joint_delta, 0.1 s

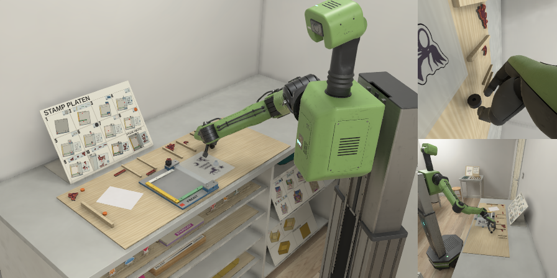R joints -21 60 82 -76 48, 239 -694 42, -59 -49 -64, 64 -77 1, 11, tips 15 28 123, 16 65 124, 7 43 73, -10 40 65. Torso joints 739. Base. Camera 617 1076 1067, -18 -85 -49, -98 20 2

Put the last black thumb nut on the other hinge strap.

R502492485519501497t500500500i500500500m500500501r500500500
